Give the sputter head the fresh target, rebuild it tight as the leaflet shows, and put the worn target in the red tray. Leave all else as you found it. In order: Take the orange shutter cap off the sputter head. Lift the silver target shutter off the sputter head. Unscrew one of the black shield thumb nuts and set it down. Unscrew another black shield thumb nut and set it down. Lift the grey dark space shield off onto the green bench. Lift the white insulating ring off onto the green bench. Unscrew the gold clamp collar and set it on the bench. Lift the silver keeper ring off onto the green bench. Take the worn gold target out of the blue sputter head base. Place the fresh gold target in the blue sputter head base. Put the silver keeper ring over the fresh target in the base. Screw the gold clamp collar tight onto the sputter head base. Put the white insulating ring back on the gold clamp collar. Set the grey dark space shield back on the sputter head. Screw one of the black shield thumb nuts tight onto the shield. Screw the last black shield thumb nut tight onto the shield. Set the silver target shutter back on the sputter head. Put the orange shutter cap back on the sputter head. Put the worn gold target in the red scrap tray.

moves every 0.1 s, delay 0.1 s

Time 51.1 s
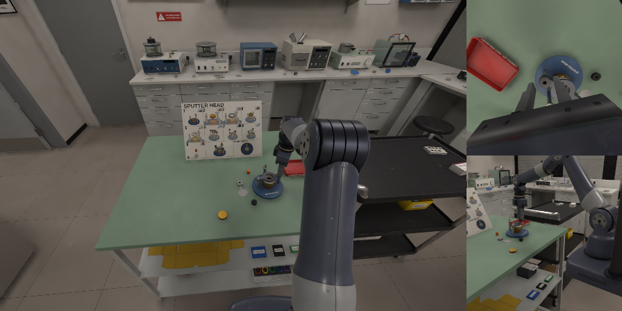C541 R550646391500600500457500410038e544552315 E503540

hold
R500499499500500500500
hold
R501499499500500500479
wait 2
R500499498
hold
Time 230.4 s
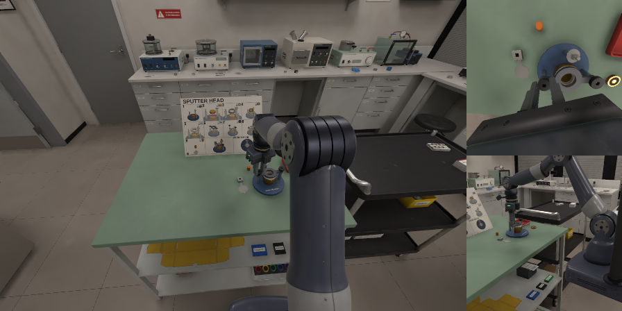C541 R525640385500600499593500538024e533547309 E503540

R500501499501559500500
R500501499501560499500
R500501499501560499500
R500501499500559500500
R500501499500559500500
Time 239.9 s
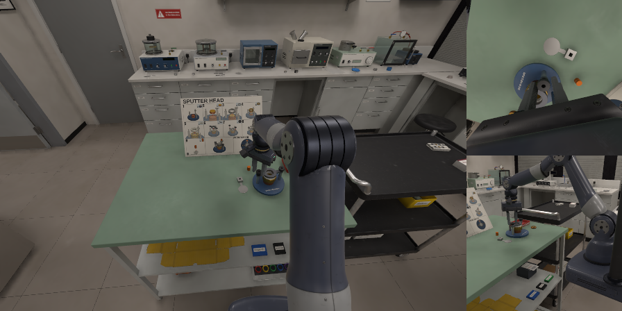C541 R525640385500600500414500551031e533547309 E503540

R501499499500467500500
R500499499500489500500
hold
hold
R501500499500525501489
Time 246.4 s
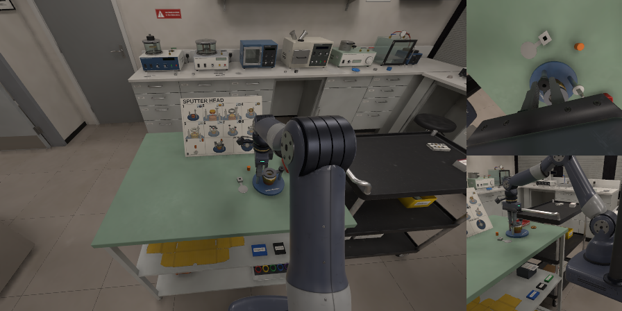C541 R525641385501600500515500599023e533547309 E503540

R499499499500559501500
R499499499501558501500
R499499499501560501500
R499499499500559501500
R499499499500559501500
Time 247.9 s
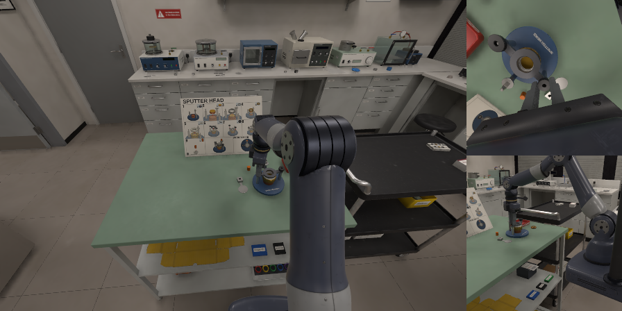C541 R525641385500600500463500407023e533547309 E503540

R499499499501559500500
R499499500501555500500
R499499500500535500500
R499499500500512501500
hold
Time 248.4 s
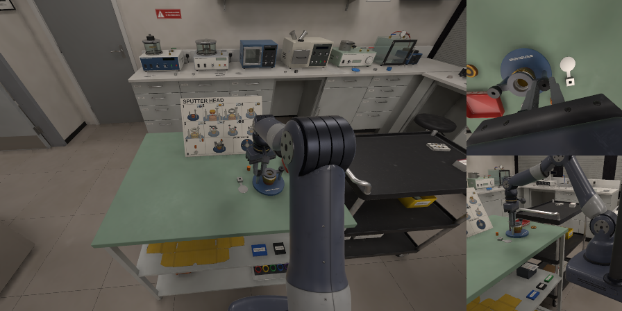C541 R525641385500600499405500468023e533547309 E503540

R499499500501499500500
hold
hold
R500499499500500500500
hold
hold
hold
R500499499500500500500
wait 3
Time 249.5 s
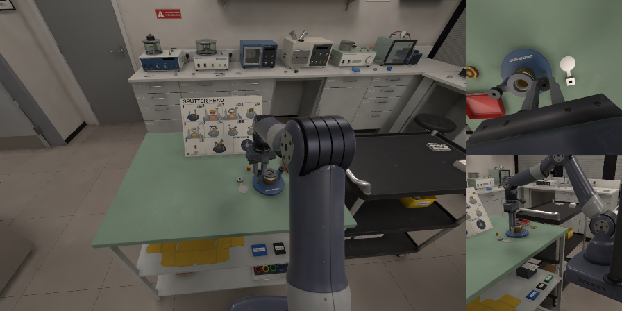C541 R525641385501600499405500469023e533547309 E503540

R500499499500495500508
R500499499500475501500
R500499500500454501500
R500500500500446500500
R500500499500443500500
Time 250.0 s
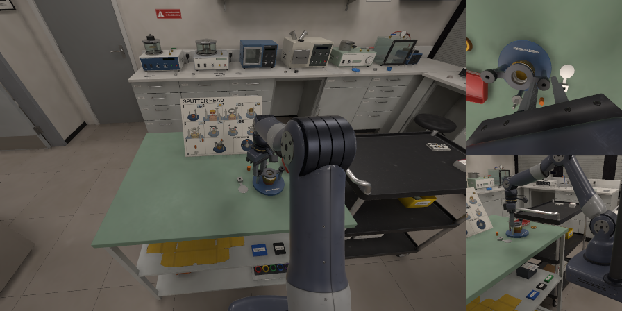C541 R525641385500600500430500429031e533547309 E503540

R501499498500444500500
R501499499500442500500
R501499499500442500500
R500499499499444500500
R500499499499443500500
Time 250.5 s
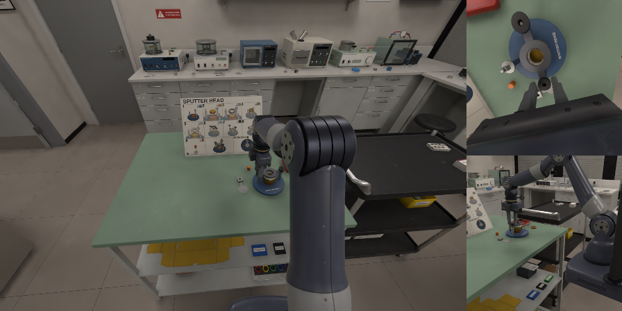C541 R525641385500600500529500404031e533547309 E503540

R501500499500443500500
R501499499500442501500
R501499499499443500500
R500500499500444500500
R500499499500443500500
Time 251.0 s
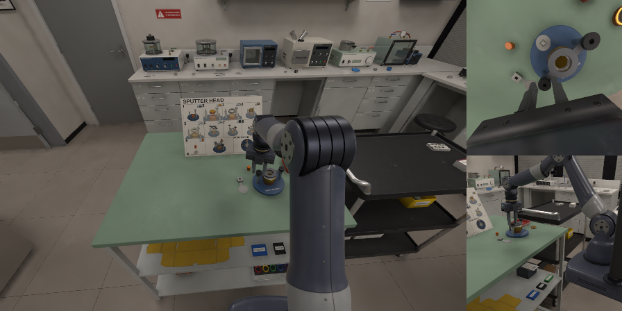C541 R525641385500600500598500481031e533547309 E502540

R501499499500443500500
R501499499500444500500
R501499499500442500500
R500499499500443500500
R500500499500443500500
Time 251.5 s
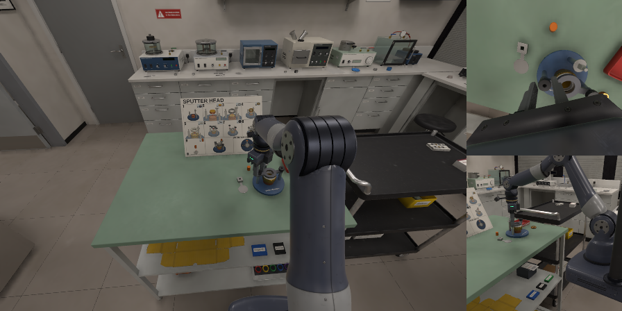C541 R525641385500600500562500579031e533547309 E503540

R500500499500444500500
R501499499500443500500
R501499499500444499500
R501499499500443499500
R500499499500451500487
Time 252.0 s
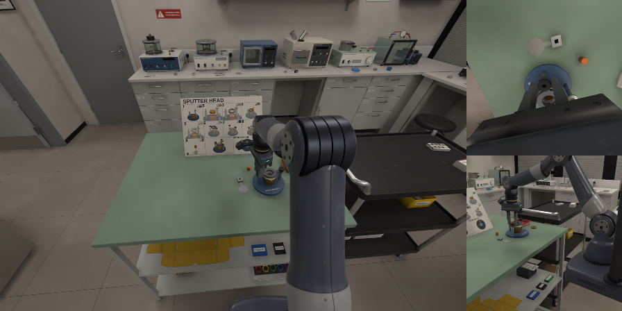C541 R525641385500600500460500592031e533547309 E502540

R501499499500492500500
R501499499500535500500
R500499500500554500500
R500499500501558500500
R500499500501559500492
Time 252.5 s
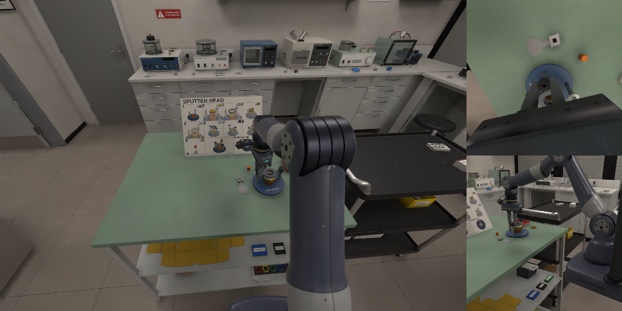C541 R525641385500600500488500599024e533547309 E503540

R500499499500558500500
R500499499501557500500
R500499499501558500500
R500499499501557500500
R500499499501558500500
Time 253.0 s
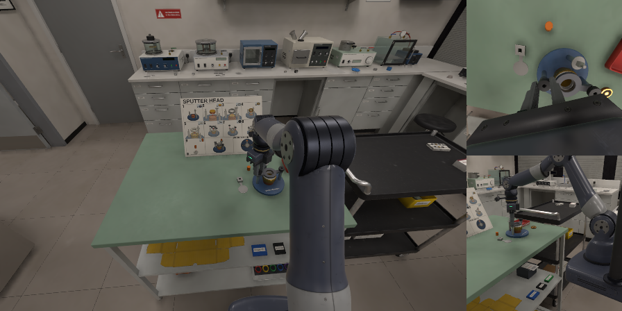C541 R525641385500600500583500555024e533547309 E503540

R500499499501557500500
R500499498501557500500
R499499498501558500500
R499499498500558500500
R499499499500559501500
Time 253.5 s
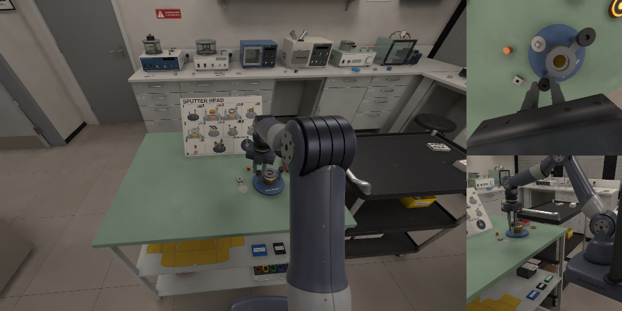C541 R525641385500600500587500451024e533547309 E503540

R499499499500556501500
R499499499500545500500
R499499499501534500500
R499499499501530500500
R499499500501526501500
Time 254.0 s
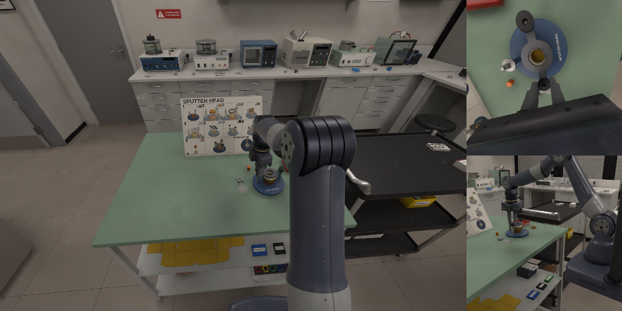C541 R525641385500600500520500402024e533547309 E503540

R500499500500516500504
R501499499500506500500
hold
R501499499500500500504
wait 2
R501499499500511500500
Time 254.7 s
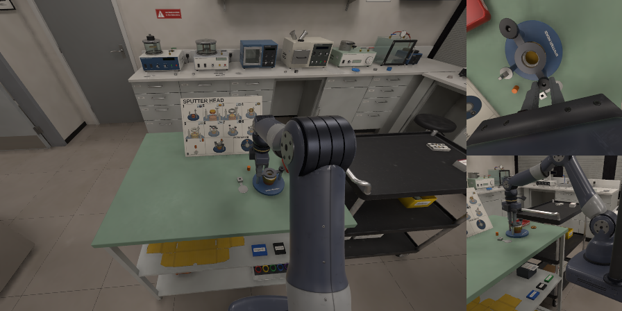C541 R525641385500600500501500400022e533547309 E503540

R501499499500523500500
R501499499500527500500
R501499499500528500500
R501499499501528500500
R500499499501526500500
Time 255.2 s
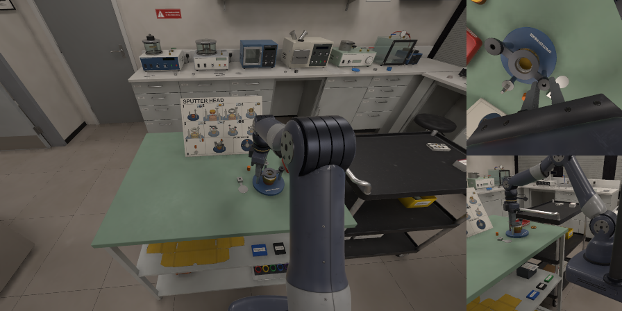C541 R525641385500600500461500408023e533547309 E503540

R500499499500517500500
hold
hold
R501499499500501500511
hold
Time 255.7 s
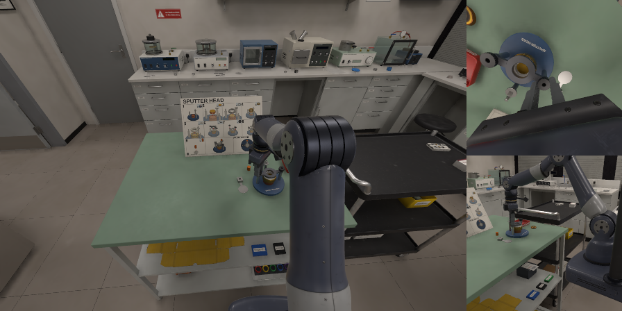C541 R525641385500600500444500417024e533547309 E503540

hold
hold
R500498499
R500492499
R500486499500498500504
R497483501500487500500
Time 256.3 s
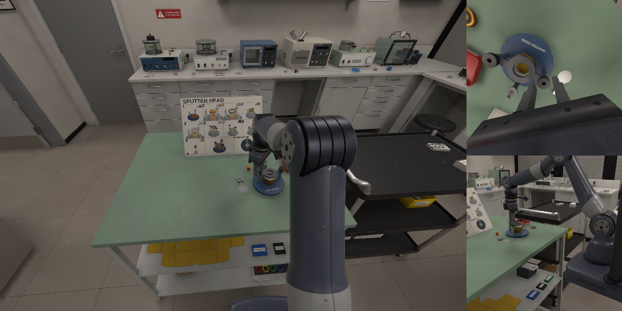C541 R525639385500600500444500417035e533547309 E503540

R494485502500475500500
R491492503500466500500
R489497503500460500500
R488500503500458500500
R489499504500457501500
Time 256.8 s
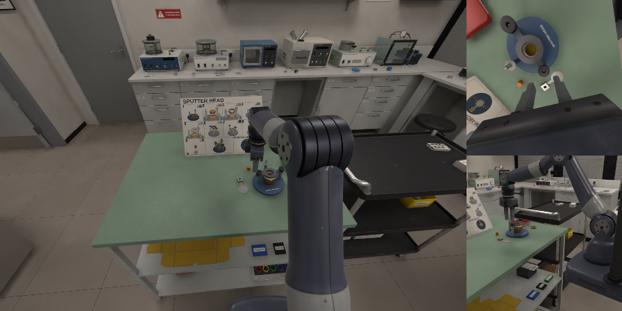C541 R520634387500600500497500400039e531547308 E503540

R489499504500456501500
R489500504500456500500
R488500504500457500500
R489499504499457500500
R489499504500458500500
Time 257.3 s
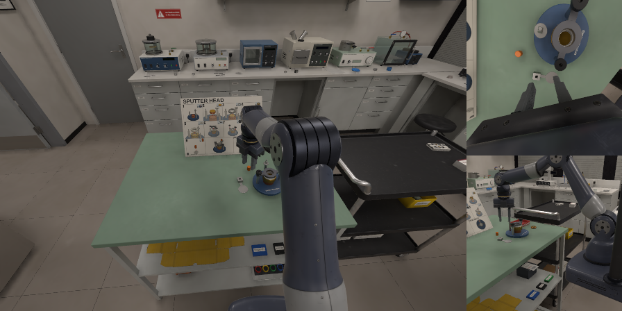C541 R514634389500600500572500431039e528549311 E503540

R489499503500457500500
R489499503500457500500
R489500503500459500500
R490505503500462500500
R493512503500470500500
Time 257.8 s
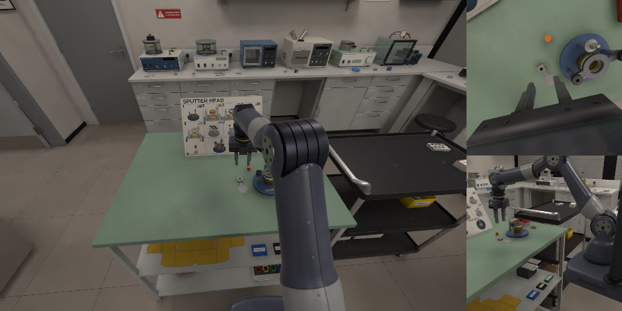C541 R507634392500600500600500504039e525551313 E502540

R497520501500483500500
R499526499
R500529499
R501529499
R501527498
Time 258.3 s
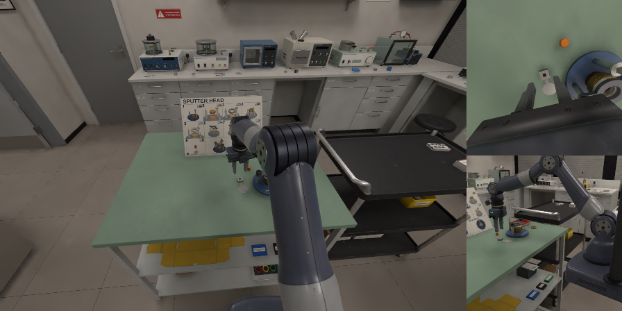C541 R505648393500600500597500525039e523555317 E503540

R501524499
R501514499
hold
hold
hold
hold
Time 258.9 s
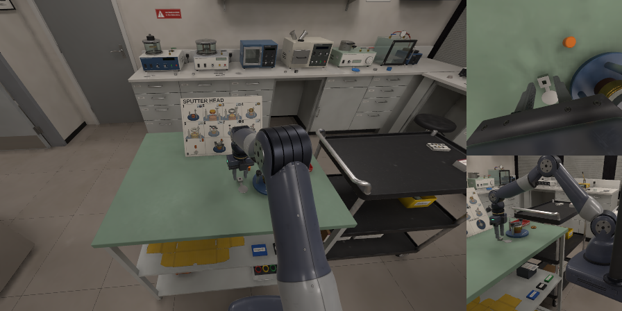C541 R506656392500600500597500525039e523559320 E503540

R500508499
R501515499500500500478
R501511498
R501503499
hold
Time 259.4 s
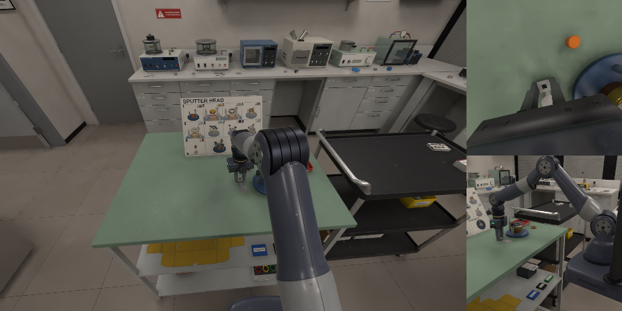C541 R506661392500600500597500525024e523560322 E503540

hold
R501499499500500501492
hold
hold
hold
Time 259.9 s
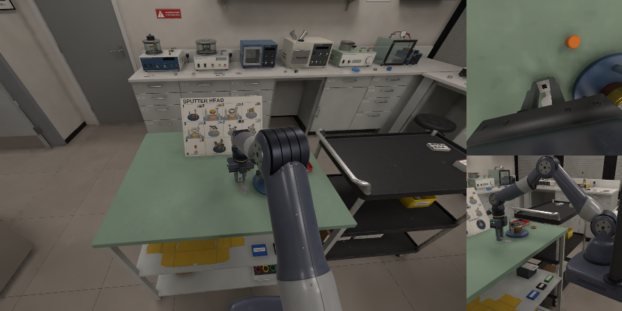C541 R506661392500600499597500525023e523560322 E503540

R500484499
R500469499
R501461499
R501461500
R501460499
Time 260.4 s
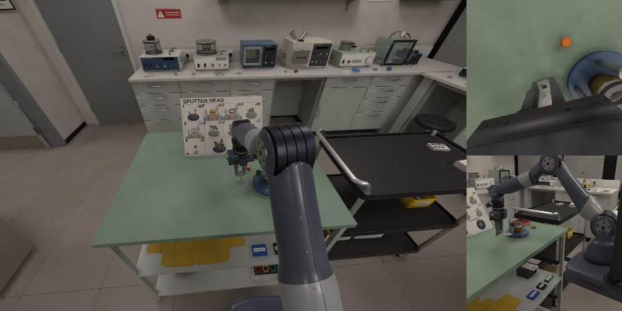C541 R506648392500600500597500525023e524556318 E503540

R502461499
R511465502
R523473506500501500500
R534483509
R540490510500501499500
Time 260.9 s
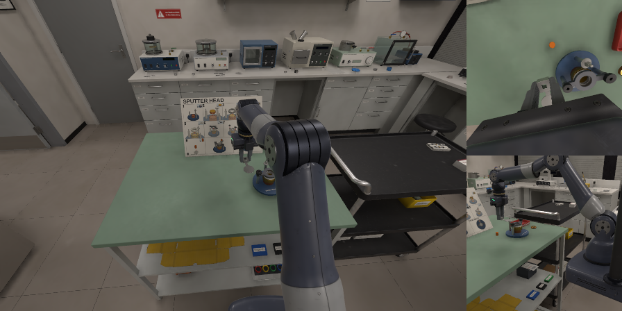C541 R512630394499600500597501524023e527552314 E502540

R543493510500502499500
R543495510
R534504508
R524512505500501500500
R512511502
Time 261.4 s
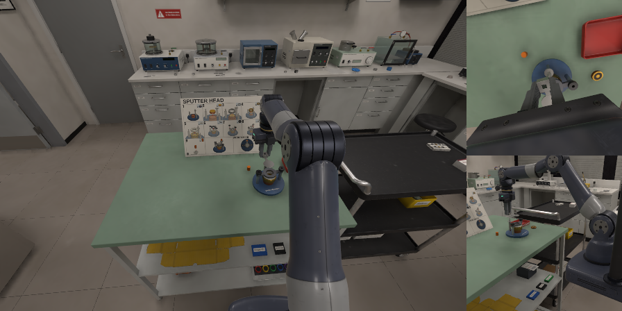C541 R533630400500600499597500522023e535554318 E502540

R504506500
R500504499
R500503499
hold
hold
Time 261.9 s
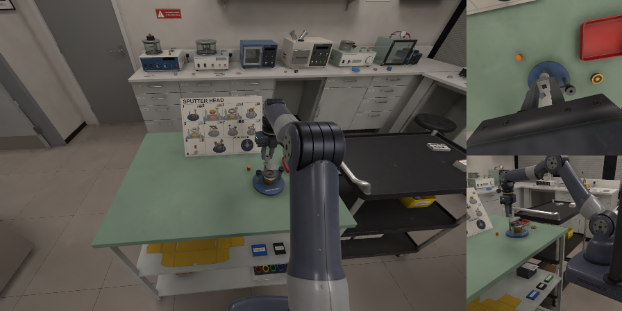C541 R535633401500600500598500522023e537555319 E503540

hold
R500506499
R500512499
R501515499
R501513499
R501508498
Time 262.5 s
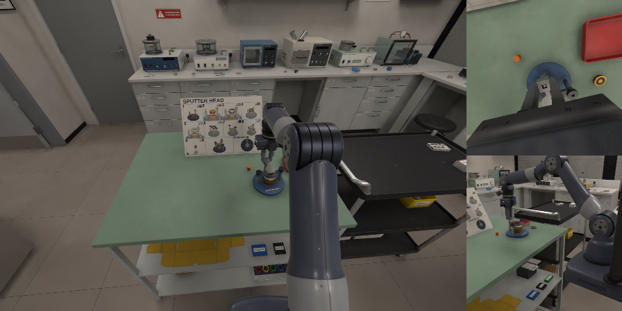C541 R535638401500600500598500522023e537557320 E503540

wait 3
R500499499
hold
hold
R501499499
R501499499500500500514
hold
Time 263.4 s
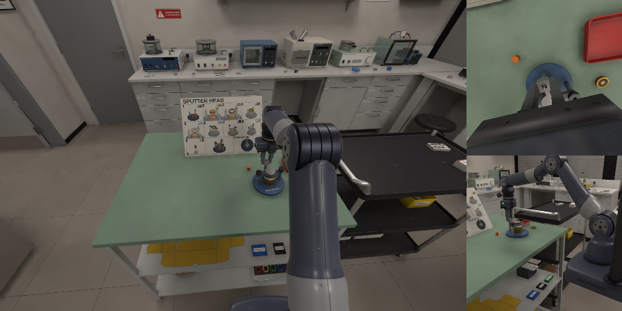C541 R535640401500600500598500522023e537557320 E503540

hold
hold
R500495499
R500483499
R497476501501500500496
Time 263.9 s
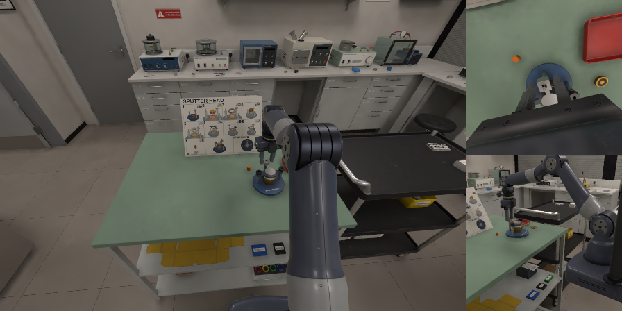C541 R535638401500600499598500522037e537557320 E503540

R488481506
R480496511
R474511515
R473522515
R475531513
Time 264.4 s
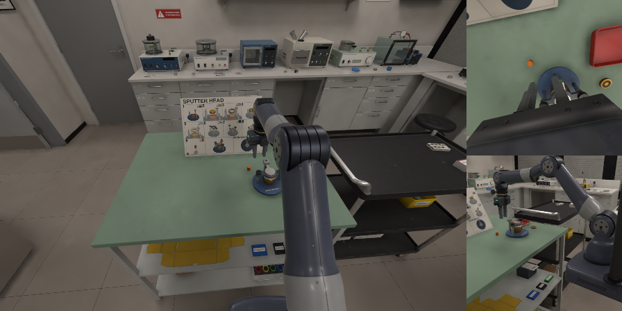C541 R525636406500600500598500522033e533560323 E502540

R481534510
R487533506
R492527503
R497518501
R500508500
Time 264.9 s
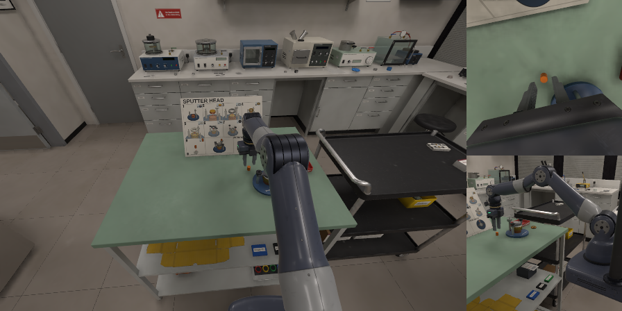C541 R517653411500600500598500522033e528570330 E503540

R501503499
hold
hold
R500511499
R500521499500499500477
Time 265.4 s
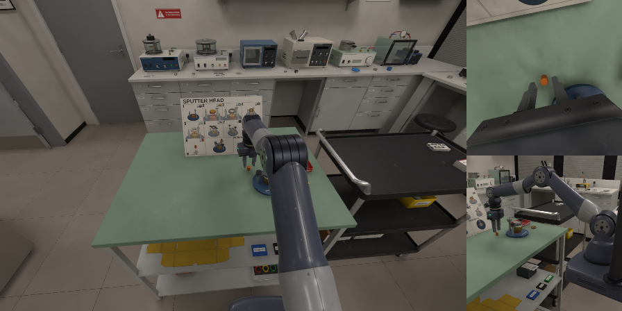C541 R517654411500600500598500522033e528571331 E503540

R501516499
R501503499
hold
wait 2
R500499499500500500493
hold
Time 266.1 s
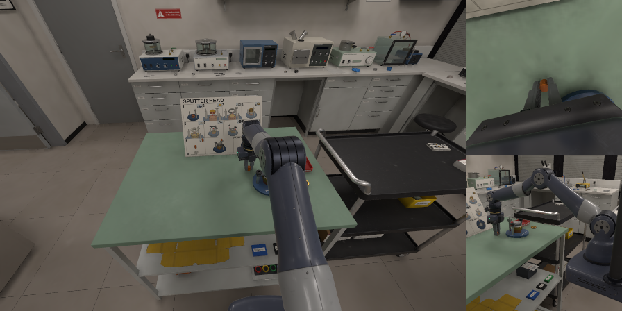C541 R517660411500600500597500523016e528573332 E503540

hold
R501499499
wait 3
R501490499
R501479499
R505470497
R510465495
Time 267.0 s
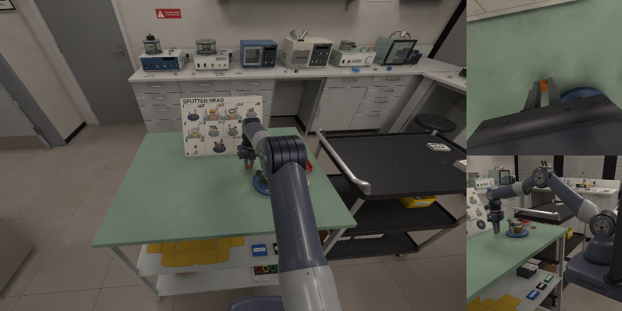C541 R517656411500600500597500523016e528572331 E503540

R515462491
R519460488
R524461485
R527468484
R526480485
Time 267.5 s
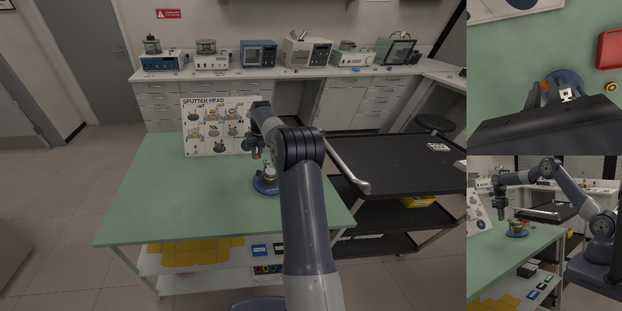C541 R526636406500600500597500523016e533560323 E503540

R523492486
R513501491
R505504496
R500504499
R500503500
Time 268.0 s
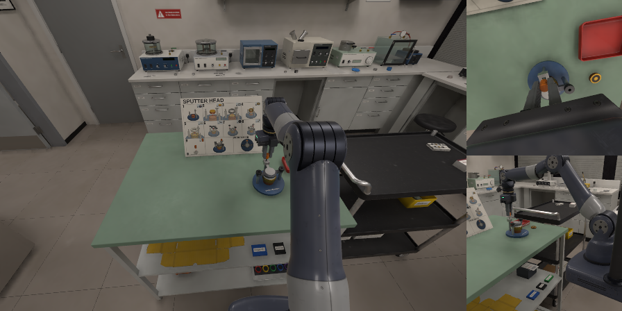C541 R535632400500600500597500523016e537555318 E502540

hold
hold
hold
R500505499
R500510499
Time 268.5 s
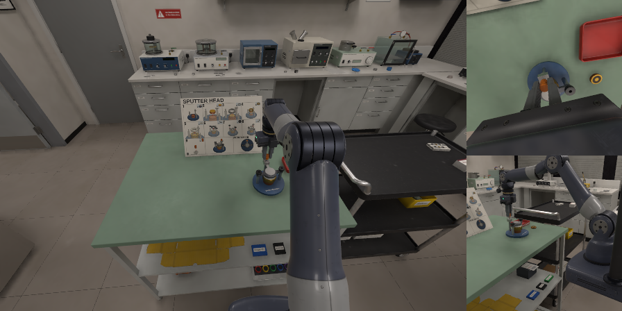C541 R535633401500600500597500523016e537555319 E503540

R501510499
R501507499
R500506499
R500508499
hold
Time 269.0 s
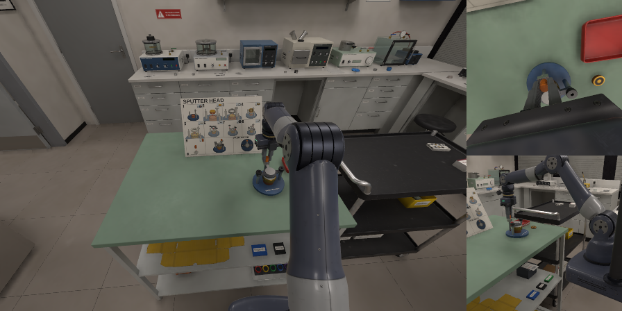C541 R535636401500600500597500523016e537556320 E503540

hold
R500502499
R500498499
R500497499
hold
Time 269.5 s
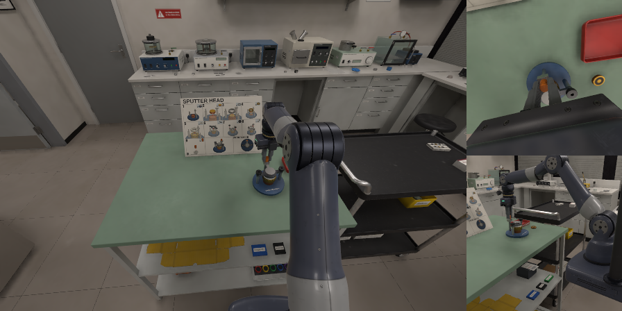C541 R535636400500600500597500523016e537556319 E503540

hold
R500499499
hold
hold
hold
R500499499500500500515
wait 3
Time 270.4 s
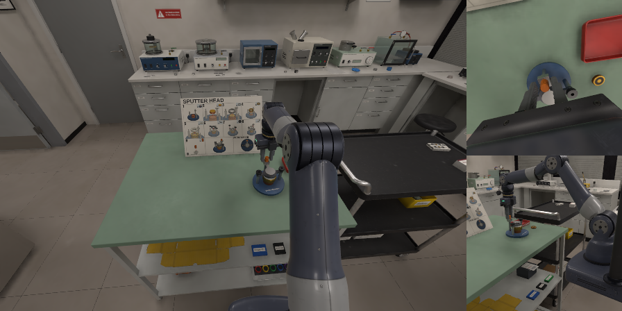C541 R535636401501600500597499523031e537556319 E503540

R501495499
R501484499500500501500
R505477498500502501521
R515479495501505500500
R527487491501509500500
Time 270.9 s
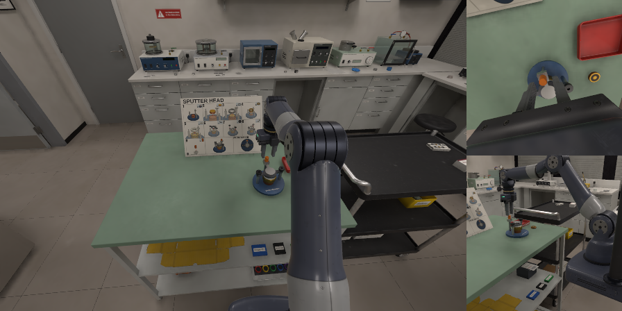C541 R536629400500600500598500520040e537555318 E502540

R538496488502513500500
R544505486502515500500
R545513486502515500500
R545519486502515500500
R540523487502514500500
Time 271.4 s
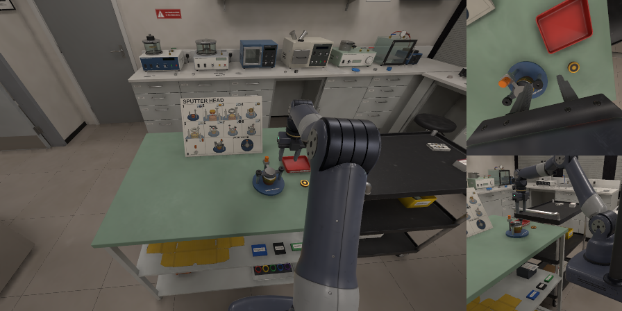C541 R558632394500600503600500495052e545550313 E503540

R538528487502513500500
R536533488502512499500
R530535490501510499500
R522535492501507500500
R514531495501504500500
